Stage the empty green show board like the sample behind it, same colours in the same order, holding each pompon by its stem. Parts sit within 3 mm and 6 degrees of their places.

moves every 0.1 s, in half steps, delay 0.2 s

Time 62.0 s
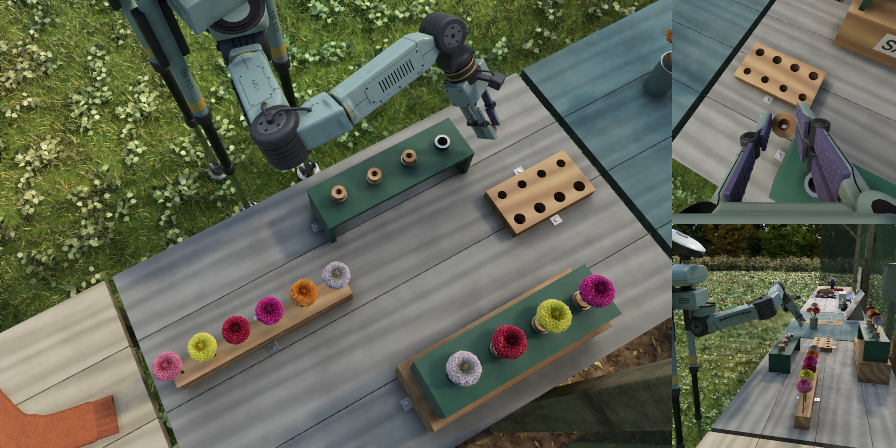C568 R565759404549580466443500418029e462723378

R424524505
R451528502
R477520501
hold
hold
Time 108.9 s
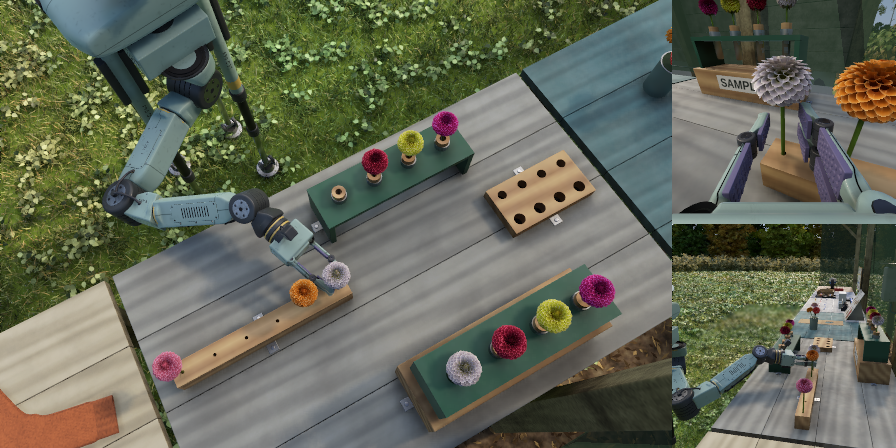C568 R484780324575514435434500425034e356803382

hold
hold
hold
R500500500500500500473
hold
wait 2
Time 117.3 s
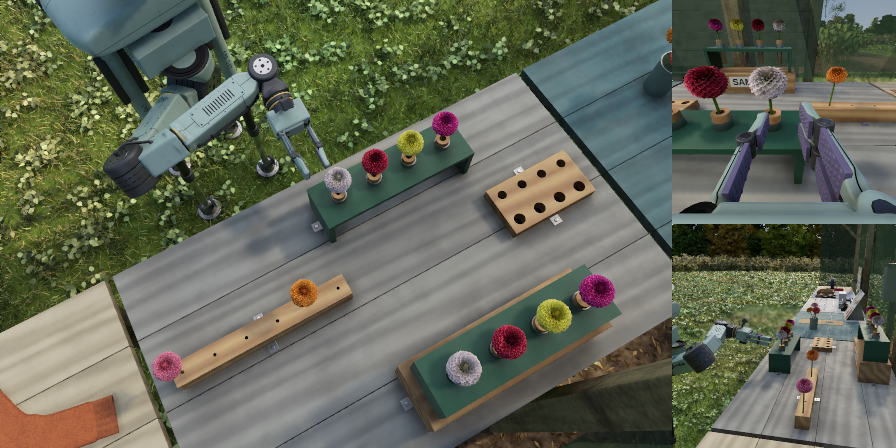C568 R470765386546522414412500453042e369763384

R423466490524500514536e423498530
R438472492521500512500e433490533
R456480496516500509500e454492524
R476490498
hold
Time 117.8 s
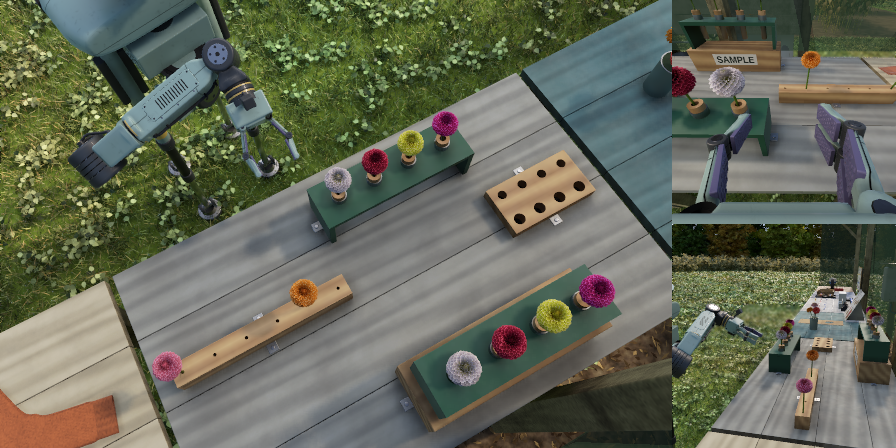C568 R452757384543543421412500452081e352762391

hold
hold
hold
hold
hold
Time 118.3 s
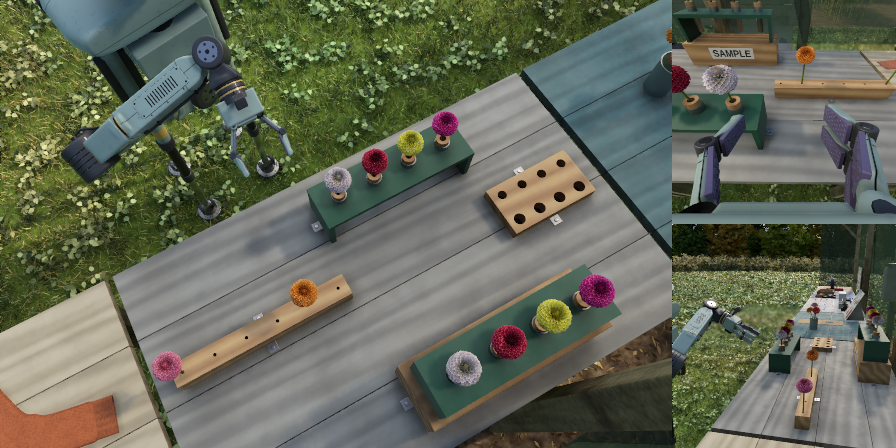C568 R449756384542547422412500452090e349761392

hold
hold
hold
hold
hold
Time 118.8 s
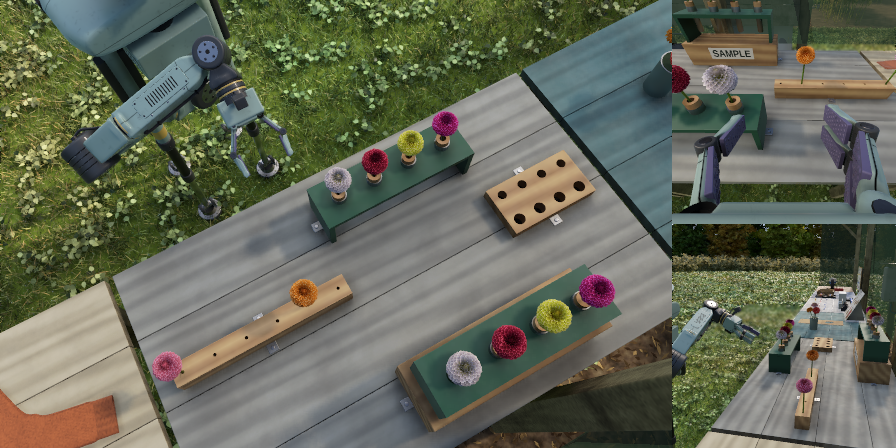C568 R449756384542547422412500452090e349761392

done
